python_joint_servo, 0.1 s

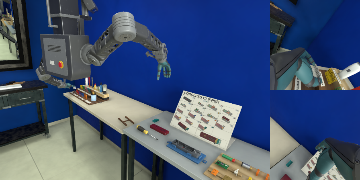R joints 38 126 -49 124 106 -35 8, 392 -509 1282, 0 0 -100, 100 0 0, 96, tips 15 -12 123, 21 106 124, 4 106 125, -13 107 122. L joints -5 47 1 52 0 7 136, 497 723 951, 89 -24 -39, -20 -97 15, 28, tips 15 -18 124, 15 -76 126, 7 -45 62, -10 -44 55. Torso joints 557. Base. Camera -643 -1016 1534, 78 55 -30, 59 -81 3
right.servo_j([0.665, 2.200, -0.855, 2.160, 1.853, -0.603, 0.140])
right.gripper.move(0.096)
right.move_thumb(0.015, -0.012, 0.123)
right.move_index(0.021, 0.106, 0.124)
right.move_middle(0.004, 0.106, 0.125)
right.move_ring(-0.013, 0.107, 0.122)
left.servo_j([-0.079, 0.827, 0.016, 0.904, -0.005, 0.126, 2.380])
left.gripper.move(0.028)
left.move_thumb(0.015, -0.018, 0.124)
left.move_index(0.015, -0.076, 0.126)
left.move_middle(0.007, -0.045, 0.062)
left.move_ring(-0.010, -0.044, 0.055)
torso.move(0.557)
base.move(0.000, 0.000, 0.000)

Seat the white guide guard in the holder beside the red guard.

right.servo_j([0.665, 2.200, -0.856, 2.160, 1.854, -0.603, 0.139])
left.servo_j([-0.008, 0.799, 0.003, 0.800, -0.017, 0.185, 2.355])
left.gripper.move(0.013)
left.move_thumb(0.014, -0.028, 0.122)
left.move_index(0.017, -0.066, 0.124)
left.move_middle(0.006, -0.045, 0.062)
